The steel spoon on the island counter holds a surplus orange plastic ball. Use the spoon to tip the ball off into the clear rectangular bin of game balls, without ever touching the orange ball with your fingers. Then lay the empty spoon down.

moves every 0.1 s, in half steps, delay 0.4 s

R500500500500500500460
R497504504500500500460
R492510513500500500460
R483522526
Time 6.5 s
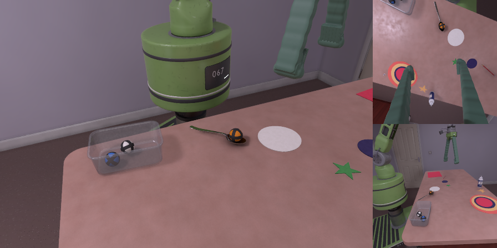C534 R549543355500600500569500572140e519438444

R473536540500498500460
R463550557500496500460
R455560571500494500460
R450566579500492500460
R448572581500490500460
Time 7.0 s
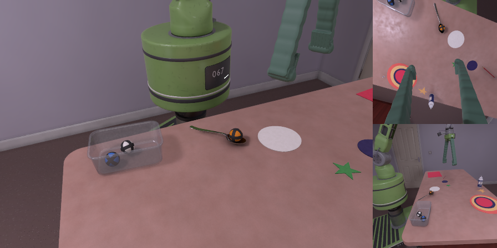C534 R546548360500600500569500573120e518435447

R448574580502492502460
R450576577502492502460
R451582573502492502460
R453586571500492502465
R456590566500492500500
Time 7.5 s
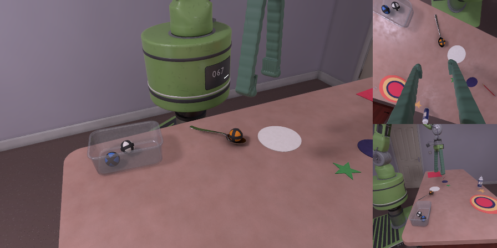C534 R532567381500600499563500577079e512429458

R460590562502492500500
R467584553502494502500
R473572542
R482554531
R488534518
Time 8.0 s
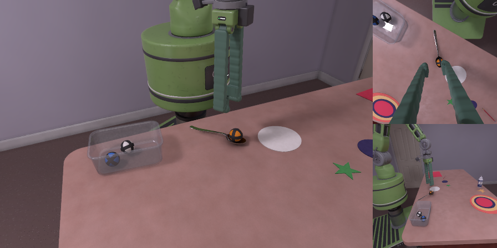C534 R520592401501600500557500582036e509430455

R493516507
R499506504
hold
hold
R500500498
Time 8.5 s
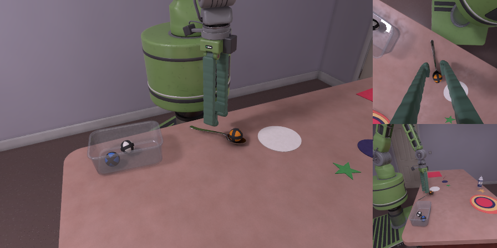C534 R515605408500600500556500583036e509434447

R500508498
R500518500
R500534498
R500546498500498500500
R502544498
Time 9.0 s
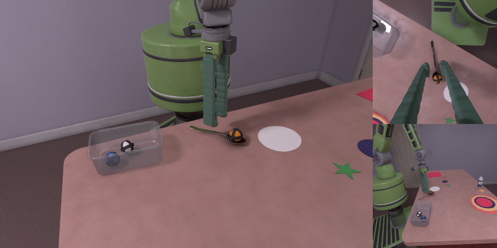C534 R515606408500600500556500583036e509435446

R502534500498500500465
R500524500
R498516500
R500508498
hold
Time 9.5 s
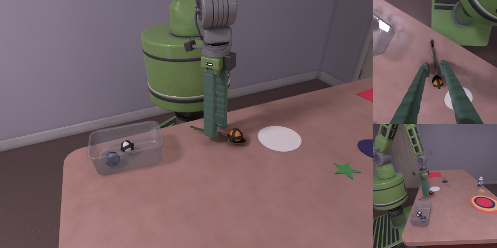C534 R515616408500600500556500583036e511441437

hold
hold
hold
hold
hold
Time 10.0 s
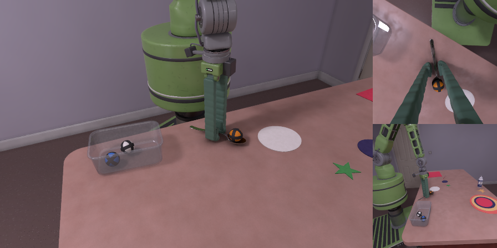C534 R515618408500600500556500583012e511443435

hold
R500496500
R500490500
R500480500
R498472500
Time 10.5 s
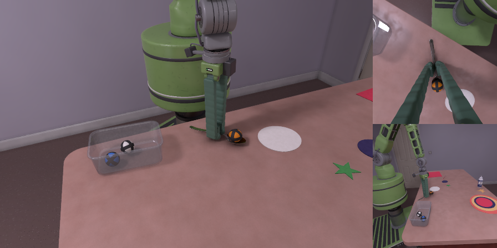C534 R515618408500600500556500583006e511443435

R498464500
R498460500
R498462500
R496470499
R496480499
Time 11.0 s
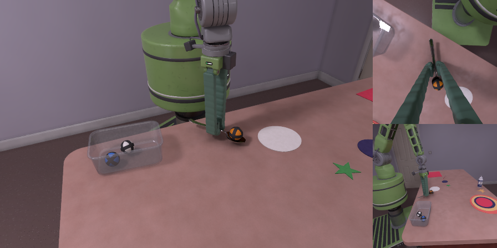C534 R515612408500600500556500583008e510439440

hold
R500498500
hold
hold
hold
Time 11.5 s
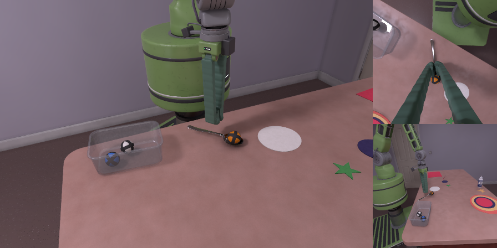C534 R514605408500600500556500583000e509434447

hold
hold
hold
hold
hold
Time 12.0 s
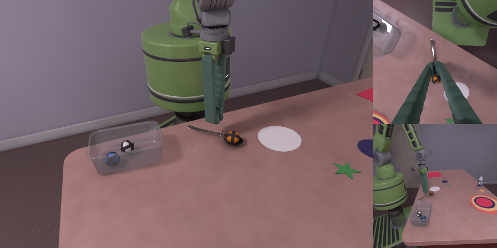C534 R514605408500600500556500583000e509434447

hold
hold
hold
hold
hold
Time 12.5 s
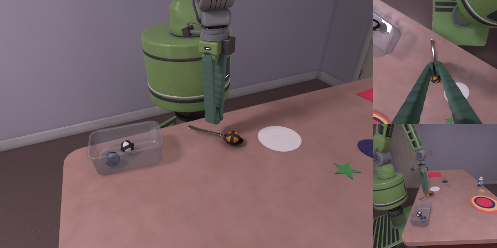C534 R514605408500600500556500583000e509434447

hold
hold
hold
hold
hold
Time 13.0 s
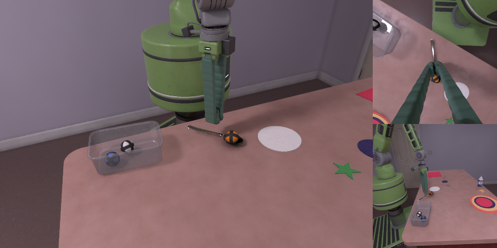C534 R514605408500600500556500583000e509434447

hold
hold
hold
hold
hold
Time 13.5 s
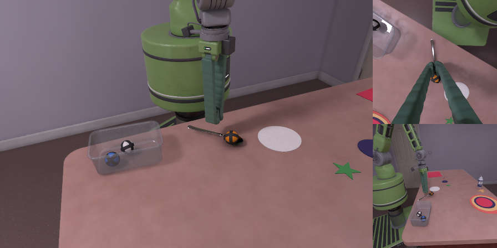C534 R514605408500600500556500583000e509434447

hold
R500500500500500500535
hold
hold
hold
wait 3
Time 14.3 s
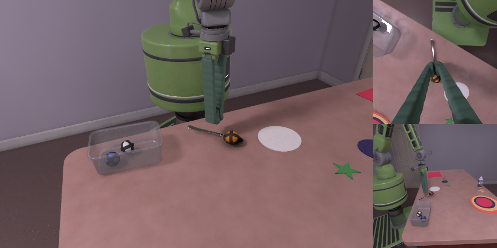C534 R514605408500600500556500583000e509434447

hold
hold
hold
hold
hold
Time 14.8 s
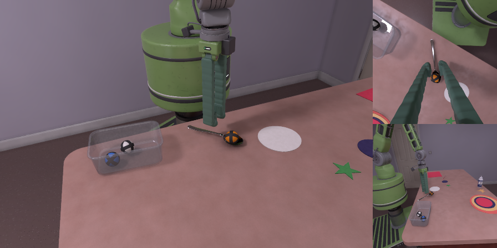C534 R514605408500600500556500583034e509434447

R498508500
R496518501500502500500
R494534499500504500500
R494546499500506500500
R496544501
R500534500500500500465
R500524500
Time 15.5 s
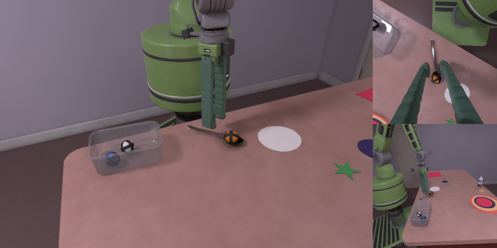C534 R514608408500600500556500583035e509437443

R500516500
R500508498
hold
hold
hold
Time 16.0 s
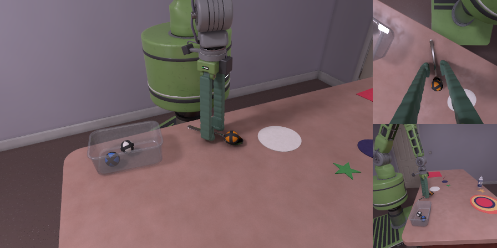C534 R513618408500600500558500582035e510443435

hold
R500496500
R500490500
R500480500
R500472500
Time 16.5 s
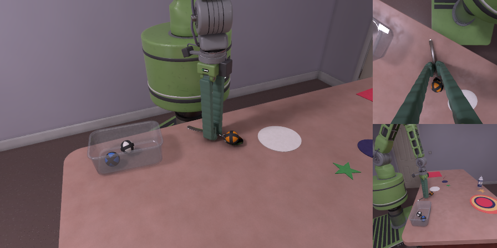C534 R513618407500600500558500582007e510443434

R498464500
R498460500
R498462500
R496470499
R496480499
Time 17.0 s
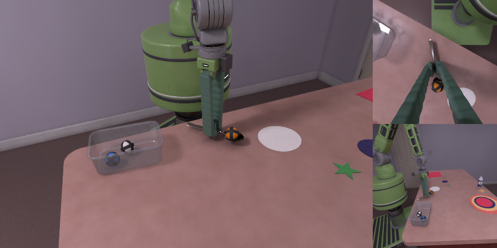C534 R513613408500600500558500582006e509439440

R498488498
R500494498
hold
R500500500
hold
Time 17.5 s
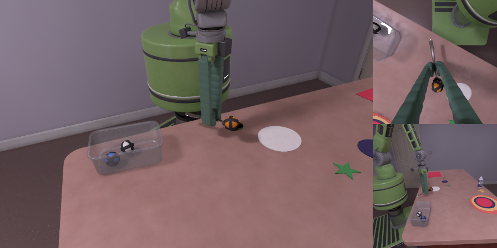C534 R512605407500600500558500582006e507434447

R500498500
R494494499
R483488496
R465480493500498500500
R448474487500494500500
R429470481500488500500
